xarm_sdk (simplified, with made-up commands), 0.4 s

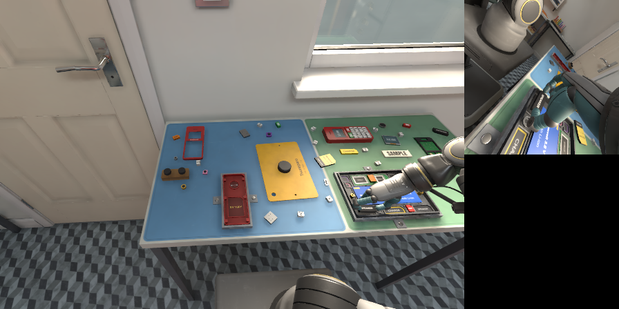R 273 -192 820, 0 11 -99, 1 99 11, 25, tips 13 14 91, 13 65 91, 5 38 53. Base. Head -3 48. Camera 18 153 1326, 67 -4 -74, -5 -100 0
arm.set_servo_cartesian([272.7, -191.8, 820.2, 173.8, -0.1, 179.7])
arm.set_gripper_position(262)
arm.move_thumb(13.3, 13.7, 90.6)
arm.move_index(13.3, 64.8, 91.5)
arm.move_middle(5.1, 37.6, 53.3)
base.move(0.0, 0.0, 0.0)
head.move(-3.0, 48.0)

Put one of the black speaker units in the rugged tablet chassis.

arm.set_servo_cartesian([272.7, -192.3, 814.2, 173.8, -0.1, 179.7])
arm.set_gripper_position(101)
arm.move_thumb(13.4, 18.7, 89.6)
arm.move_index(13.7, 59.8, 90.3)
arm.move_middle(5.1, 37.6, 53.2)
head.move(-3.2, 48.1)
